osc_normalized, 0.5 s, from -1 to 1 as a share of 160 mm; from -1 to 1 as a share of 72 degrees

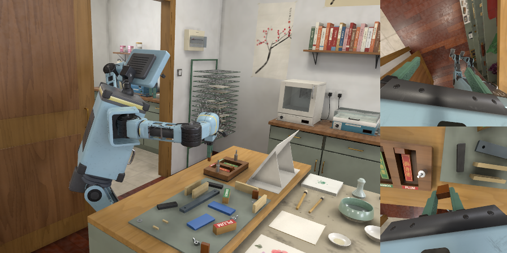R 498 -240 163, -1 0 -100, -58 -81 0, 29. L 305 373 402, 0 0 -100, 0 -100 0, 110. Base. Camera -154 -1679 742, 33 91 -26, 94 -33 4

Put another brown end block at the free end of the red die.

[0.489, 0.593, -0.027, 0.001, 0.003, -0.224, 0.58, 0.000, 0.000, 0.000, 0.000, 0.000, 0.000, -1.00, 0.000, 0.000, 0.000]
